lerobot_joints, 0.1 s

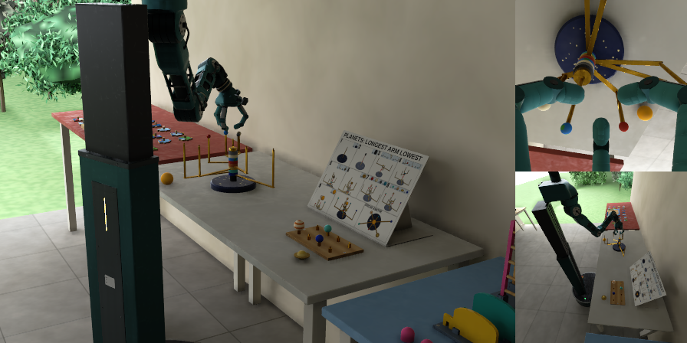R joints -28 28 92 -35 -98 -128, 524 161 233, 0 0 -100, -81 59 0, 38, tips 0 -27 137, 23 14 136, -23 13 136. Torso joints 772. Base. Camera -1252 -1479 769, 73 62 -28, 65 -76 0
{"j1.pos": -27.6, "j2.pos": 28.2, "j3.pos": 92.0, "j4.pos": -35.4, "j5.pos": -97.7, "j6.pos": -128.4, "grip.pos": 26, "thumb_x.pos": 0.0, "thumb_y.pos": -27.4, "thumb_z.pos": 137.2, "index_x.pos": 23.5, "index_y.pos": 13.6, "index_z.pos": 136.1, "middle_x.pos": -23.4, "middle_y.pos": 13.5, "middle_z.pos": 136.4, "t1.pos": 772.2, "forward.pos": 0.0, "left.pos": 0.0, "turn_left.pos": 0.0}

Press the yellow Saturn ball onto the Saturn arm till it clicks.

{"j1.pos": -25.0, "j2.pos": 20.2, "j3.pos": 102.8, "j4.pos": -36.4, "j5.pos": -100.8, "j6.pos": -129.3, "grip.pos": 26, "thumb_x.pos": 0.0, "thumb_y.pos": -28.0, "thumb_z.pos": 136.2, "index_x.pos": 24.3, "index_y.pos": 13.6, "index_z.pos": 136.1, "middle_x.pos": -23.5, "middle_y.pos": 13.5, "middle_z.pos": 136.5, "t1.pos": 772.2, "forward.pos": 0.0, "left.pos": 0.0, "turn_left.pos": 0.0}
